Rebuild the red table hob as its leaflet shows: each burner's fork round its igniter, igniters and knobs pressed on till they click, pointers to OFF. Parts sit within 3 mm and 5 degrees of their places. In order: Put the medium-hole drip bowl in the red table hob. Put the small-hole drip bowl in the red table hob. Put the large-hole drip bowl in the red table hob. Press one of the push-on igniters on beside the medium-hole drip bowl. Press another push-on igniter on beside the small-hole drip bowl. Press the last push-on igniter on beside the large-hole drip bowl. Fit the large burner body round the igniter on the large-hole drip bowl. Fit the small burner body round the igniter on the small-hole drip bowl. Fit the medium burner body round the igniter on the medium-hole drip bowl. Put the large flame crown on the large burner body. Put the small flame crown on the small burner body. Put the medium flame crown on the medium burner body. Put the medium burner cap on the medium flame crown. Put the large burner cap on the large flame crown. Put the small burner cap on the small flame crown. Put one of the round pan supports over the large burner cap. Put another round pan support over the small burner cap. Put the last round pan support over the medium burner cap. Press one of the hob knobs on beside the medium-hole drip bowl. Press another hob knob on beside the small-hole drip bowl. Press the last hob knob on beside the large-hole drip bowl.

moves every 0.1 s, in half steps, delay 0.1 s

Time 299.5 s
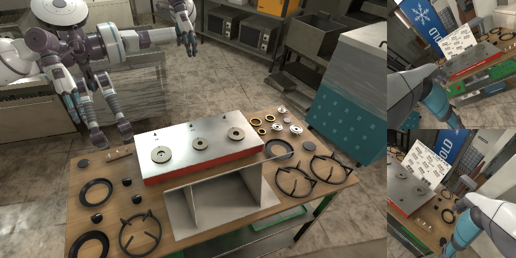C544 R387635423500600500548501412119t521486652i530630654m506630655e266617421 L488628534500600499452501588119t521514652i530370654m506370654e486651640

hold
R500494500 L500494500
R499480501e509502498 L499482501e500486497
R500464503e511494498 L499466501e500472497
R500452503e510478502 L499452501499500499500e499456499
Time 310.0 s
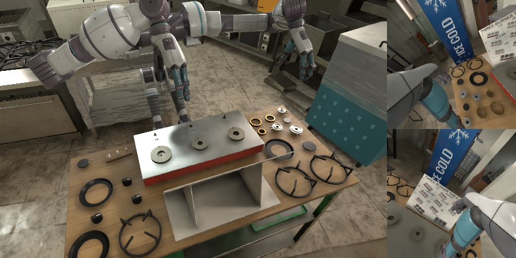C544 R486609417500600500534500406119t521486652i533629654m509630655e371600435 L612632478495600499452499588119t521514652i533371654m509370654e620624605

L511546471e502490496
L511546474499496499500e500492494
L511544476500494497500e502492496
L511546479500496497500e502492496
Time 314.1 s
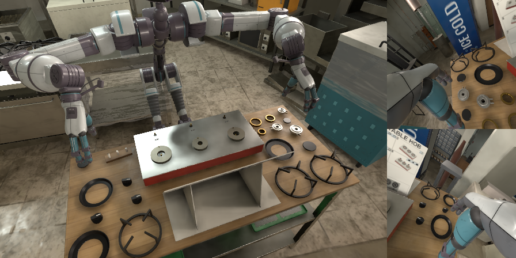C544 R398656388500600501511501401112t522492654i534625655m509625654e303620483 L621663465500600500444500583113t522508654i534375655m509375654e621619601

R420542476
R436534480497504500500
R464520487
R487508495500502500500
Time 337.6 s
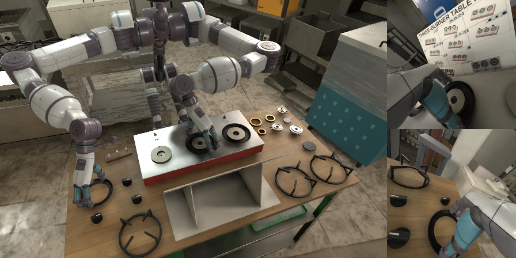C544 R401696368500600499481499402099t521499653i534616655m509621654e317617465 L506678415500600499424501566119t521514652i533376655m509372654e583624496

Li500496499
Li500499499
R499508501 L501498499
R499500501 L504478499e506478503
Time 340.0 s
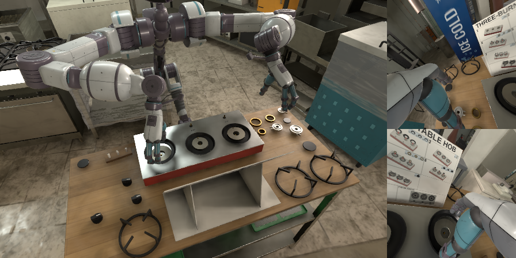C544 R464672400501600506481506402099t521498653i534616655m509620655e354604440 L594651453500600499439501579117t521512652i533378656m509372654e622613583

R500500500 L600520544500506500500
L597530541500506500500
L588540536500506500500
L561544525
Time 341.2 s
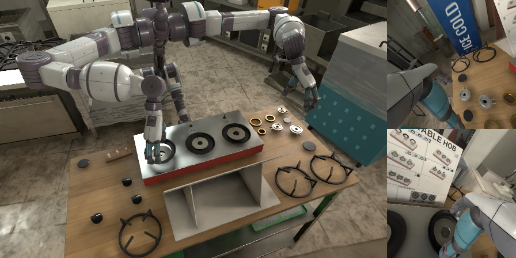C544 R464673400501600506481507402099t521498653i534616655m509620655e354604440 L622663465501600499444501583112t521508653i533376656m509374654e621617602

R500514500 Lt500490500i500508499m500510500
R501512501503500500500 Lt500490499i501509499m500511500
R501508504 Lt500491499i501509499m500510500
R501504507500500500500 L500500500t500491500i500510500m500511500
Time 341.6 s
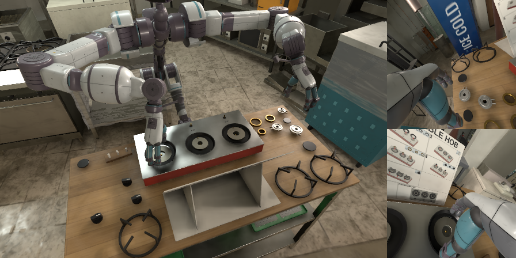C544 R464676401500600508481508402099t521498653i534616655m509620655e354605440 L622663465501600499444501583086t522495653i534388654m509388654e621617602

R501504507494500503500 Lt500495500i500505500m500505500
R501508507489500502500 Lt500499500m500500501
R501514504490500501500 Lt500496500i500502500m500501500
R501518501493500501500 Lt500499500
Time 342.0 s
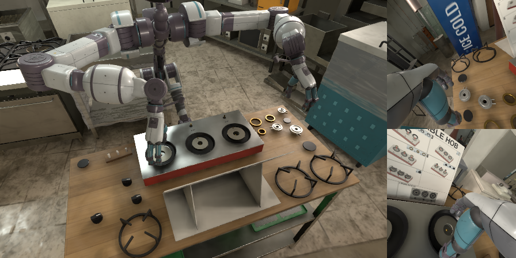C544 R464677402499600502481502402099t521499653i534616655m509620655e355606439 L622663465501600499444501583076t522490653i534394654m509392655e621617602

Lt500497500i500502500
R500504500 Lt500501500m500501500
Lm500501500
Lt500501500
R500504500i499493501m500494500
Rt501508501i499497501m500497500
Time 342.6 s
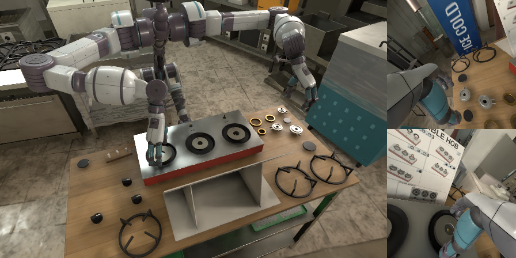C544 R464679402499600500481500402099t521499653i534616655m509620655e356607439 L622663465501600499444501583073t522489653i534396654m509395654e621617602

Rt500498501i500504501m500503500
Rt500492500i500507501m500507500
Rt500489499i500512499m500507500
R499506499503500500500t501489498i500511498
R499504499t501493498i500507498
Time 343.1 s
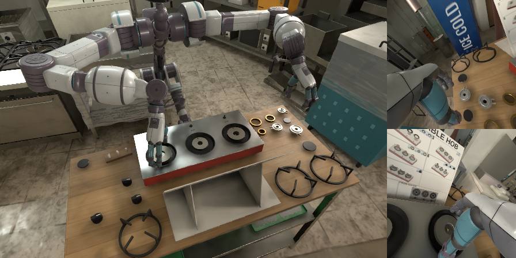C544 R464679402499600500481500402115t521491653i534626655m509627655e355607439 L622663465501600499444501583073t522489653i534396654m509395654e621617602

R500494500t500495499i500503499
R500482500t500499500i500499500 L500500500
R500474500t500503501
R500470500
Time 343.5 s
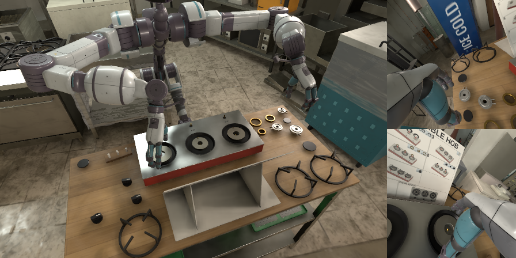C544 R464677402499600501481501402119t522485651i534628654m509628655e355606439 L622663465501600499444501583073t522489653i534396654m509395654e621617602

R500474500
R500478500
hold
R500496500
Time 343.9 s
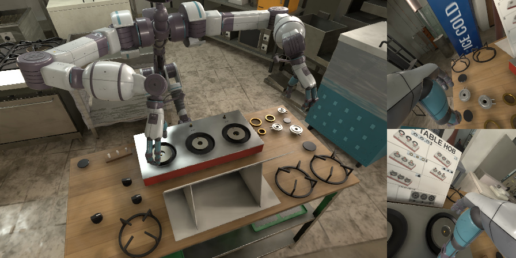C544 R464672402499600501481501402119t522488652i534628654m509628655e355604440 L622663465501600499444501583073t522489653i534396654m509395654e621617602

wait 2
Rm500499500
Ri497501500m499479498
Rt500499500i492501499m498447482
Ri492501499m499434453
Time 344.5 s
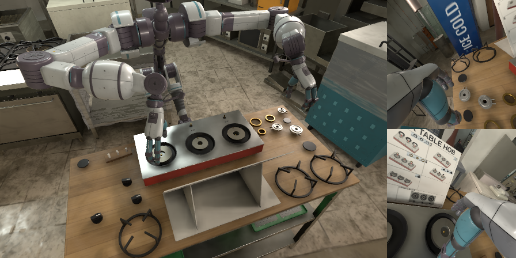C544 R464672402499600501481501402106t522488652i530629654m508600650e355604440 L622663465501600499444501583073t522489653i534396654m509395654e621617602

Ri492501499m500455445
Rt500499500i495504498m502482461
Rm501496484
Rm500499495
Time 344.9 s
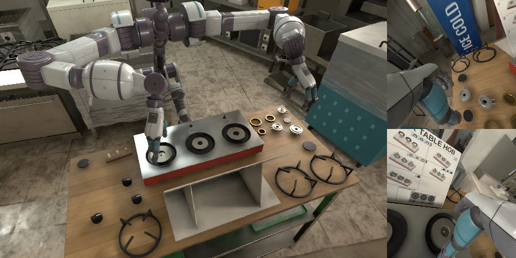C544 R464672402499600501481501402085t522486652i522629653m509555595e355604440 L622663465501600499444501583073t522489653i534396654m509395654e621617602

Rm500500498
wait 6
R494496503t500505501i500492502
R488492505t500509501i500489502
R480490508t500511501i500487501
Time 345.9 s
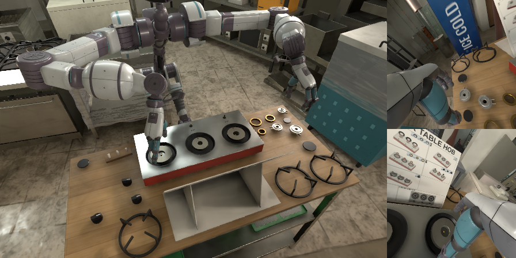C544 R463671402499600501481501402080t522489653i522625654m508555593e354604440 L622663465501600499444501583073t522489653i534396654m509395654e621617602

R473492512497500500500t500511500i500489500
R465494516t500510500i500490500
R460498515t500510500i500490500e460496521
R457500518499500501500t500511500i500490500e457496524
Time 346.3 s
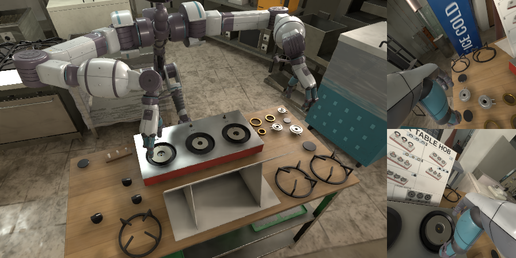C544 R457670405499600500481500402058t522503653i522609655m508555593e347603444 L622663465501600499444501583073t522489653i534396654m509395654e621617602

R453500519t500511500i500490500e455502525
R451504521497500500500t500511500i500490500e451506529
R453502519497500500500t499511500i500489500
R453506519t499510500i500489500
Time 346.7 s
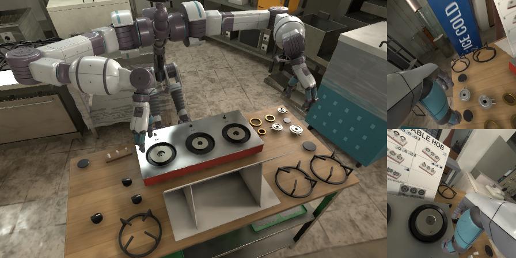C544 R447670408499600498481497402038t522517653i522596655m509555593e337604450 L622663465501600499444501583073t522489653i534396654m509395654e621617602

R453506519499500501500t500509500i501489500
R454508521t500509500i501489500
R454510521497500500500t500509500i500495500
R453514519t500509500i500496500
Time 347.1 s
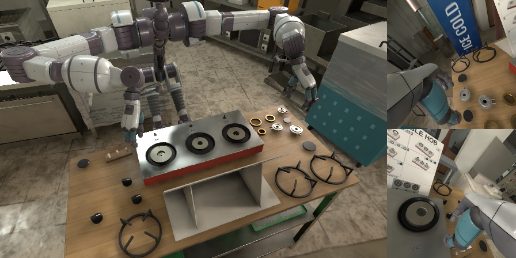C544 R437671413499600496481496402019t521529653i523582655m509555593e327606457 L622663465501600499444501583073t522489653i534396654m509395654e621617602

R454514518499500501500t500501499i500497499m500500499
R455516519499500501500t500499500i500499500m500499500
R457518518497500500500t500502500i500499500m500500501
R457522518497500500500t500501500m500500501
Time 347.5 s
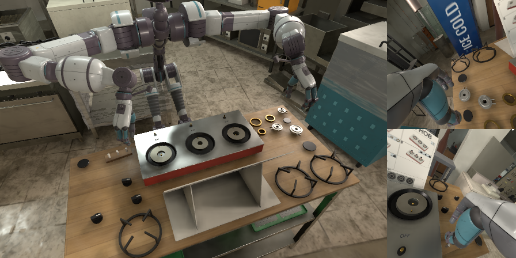C544 R428674417499600494481494402014t521532653i523580654m509554593e318610465 L622663465501600499444501583073t522489653i534396654m509395654e621617602

R460524515t501505499i501495499m500500497
R465528516499500501500t500502500i500499500m500500499
R470530512i500499500
R480530508497500500500t500504499i500497499m500500498
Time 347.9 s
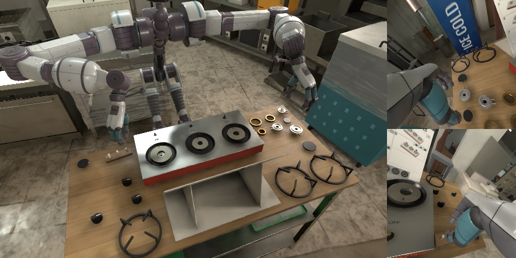C544 R420680420498600493482493402009t522536653i524578654m509554591e311613471 L622663465501600499444501583073t522489653i534396654m509395654e621617602

R487528507t500501500i500501500m500500501
R493524504t500501500i500499500m500500501
R496518501t500504499i500497499m500500498e499500501
Rt500499500i500502500m500500501e501494499
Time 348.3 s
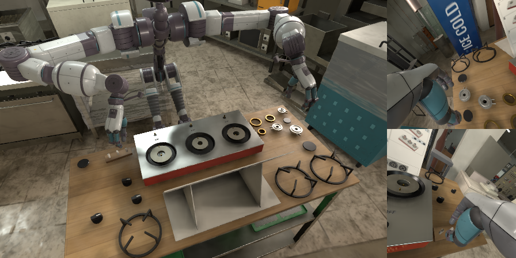C544 R417685421499600492482492402007t522538653i524577654m509554592e310615473 L622663465501600499444501583073t522489653i534396654m509395654e621617602

R500502500t500498501i500504501
hold
hold
R510512496i499500500
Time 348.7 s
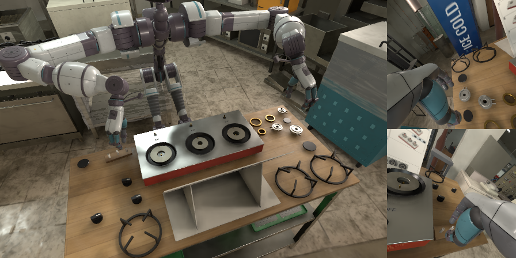C544 R417686421498600492481492402009t521537653i524580655m509554593e310614473 L622663465501600499444501583073t522489653i534396654m509395654e621617602

R517522495
R516530496
R507528499
R500522500
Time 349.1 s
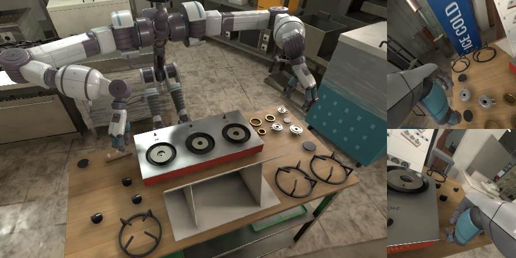C544 R420691420498600492481492402010t521537653i523579655m509554593e313616470 L622663465501600500444501583073t522489653i534396654m509395654e621617602

R499514501
hold
R500502500
hold
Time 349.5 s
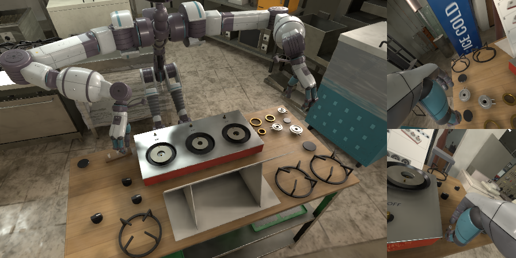C544 R419693420499600492481492402010t521537653i523579655m509554593e313617469 L622663465501600499444501583073t522489653i534396654m509395654e621617602

hold
Rt500502500i500499500
Rt500506500i501496500
hold
Rt500505500i501496500
Rt500505500i500496500
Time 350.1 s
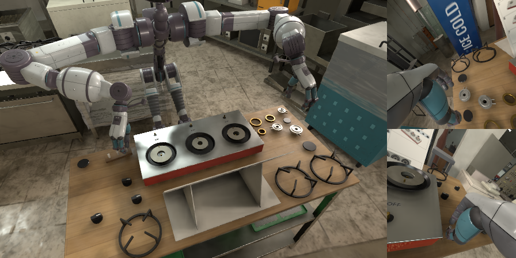C544 R419693420499600492481492402003t522542653i524576655m509554593e313617469 L622663465501600499444501583073t522489653i534396654m509395654e621617602

Rt500505500i500496500
Rt500505500i500496500
Rt500501500i500499500
Rt500504499i500497499m500500499
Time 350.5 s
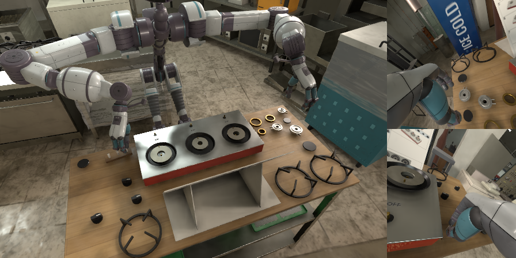C544 R419693420499600492481492402000t522546654i524573655m509554593e313617469 L622663465501600499444501583073t522489653i534396654m509395654e621617602

Rt500507497i501493497m500500496
hold
Rt501508497i501493498m500500496
Rt501508498i501494499m500500496
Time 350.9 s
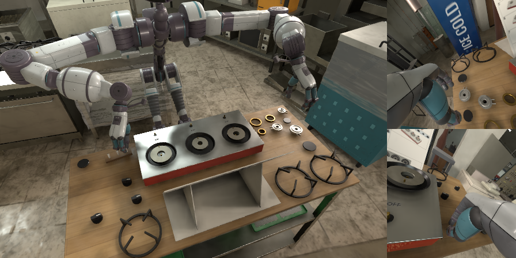C544 R419693420499600492481492402000t521546653i524571654m509554589e313617469 L622663465501600499444501583073t522489653i534396654m509395654e621617602

Rm500500496
Rm500500496
R500498500
R500488500m500500496
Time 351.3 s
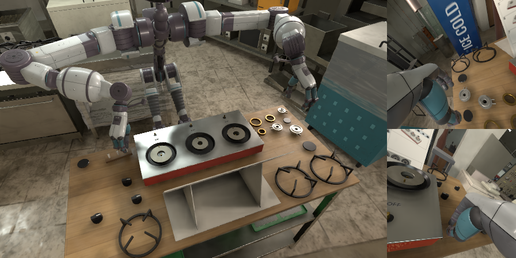C544 R419693420499600492481492402000t521547653i524571655m509554584e313617469 L622663465501600499444501583073t522489653i534396654m509395654e621617602

R500474500
R507456502t502507498m500500497
R517442504m500501498
R541434506e532468467
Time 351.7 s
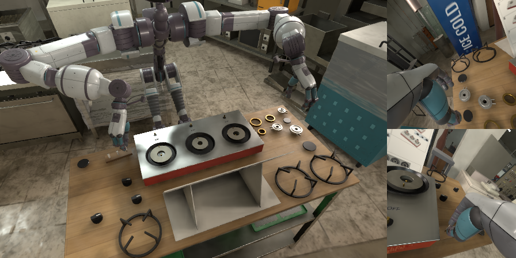C544 R420686420499600492481492402000t521547653i524571655m509554580e313614469 L622663465501600499444501583073t522489653i534396654m509395654e621617602

R565430508
R586434511
R596444512
R603454514e605462422
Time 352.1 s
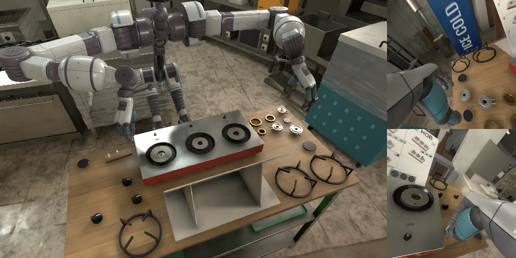C544 R434672422499600491481491402000t522547653i524571655m509555579e327607456 L622663465501600500444501583073t522489653i534396654m509395654e621617602

R604462515e612462427
R604468515e616468434
R607472516e617470441
R607478516 Le501496501
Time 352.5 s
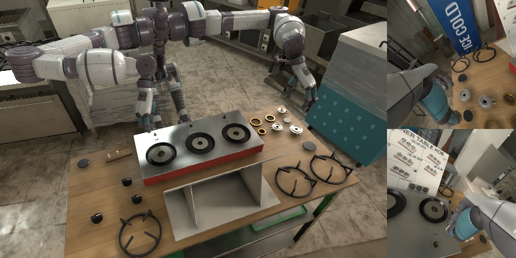C544 R456665426498600492481491402000t522547653i524571655m509555579e351600442 L622663465501600500444501583073t522489653i534396654m509395654e621617602

R610478516
R608482517e626452468
R610488519e625432480
R610488516e625428491
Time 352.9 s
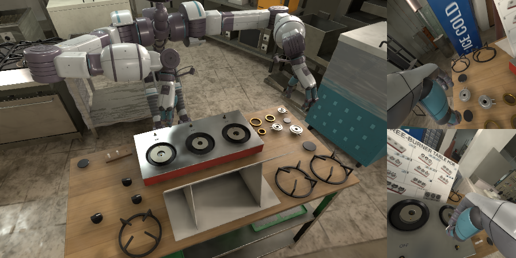C544 R479661429498600492481491402000t522547653i524571655m509555579e377590435 L622663465501600500444501583073t522489653i534396654m509395654e621616602

R610490516e621456492
R608496517e618478495
R610498516e620464506
R610502516e617466512
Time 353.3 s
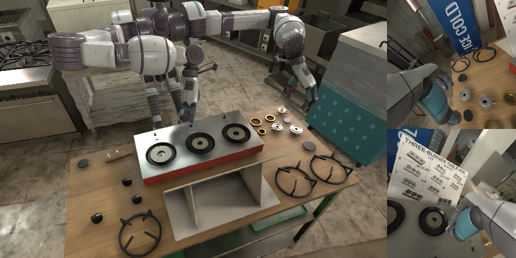C544 R502659433498600492481492402000t522547653i524571655m509555579e404581435 L622663465501600500444501583073t522489653i534396654m509395654e621617602

R610502516e611486512
R608512517e607508510
R607516516
R601526515
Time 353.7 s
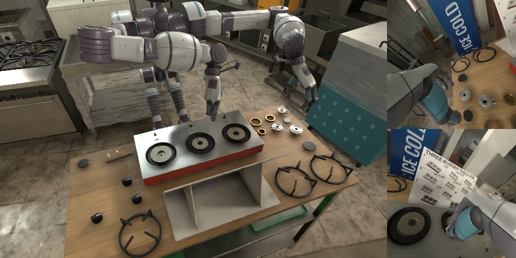C544 R526661436498600492481492402000t522547653i524571655m509555579e427581437 L622663465501600500444501583073t522489653i534396654m509395654e621617602

R591536514
R566544510
R537542504
R514528501
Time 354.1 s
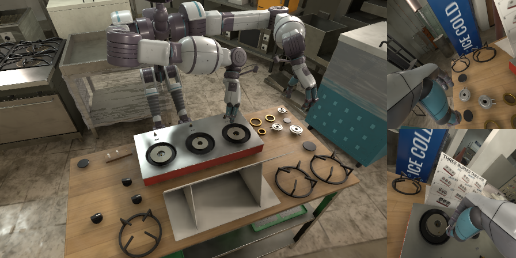C544 R543669439497600492481491402000t522547653i524571655m509555579e443587440 L622663465501600500444501583073t522489653i534396654m509395654e621617602

R501510499
hold
hold
R500504503497500497500
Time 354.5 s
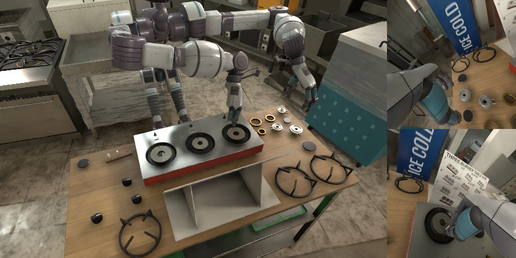C544 R543671439498600491481491402000t522547653i524571655m509555579e443588440 L622663465501600499444501583073t522489653i534396654m509395654e621617602

R500508506493500495500
R498510504
R500512500497500500500
R499514499
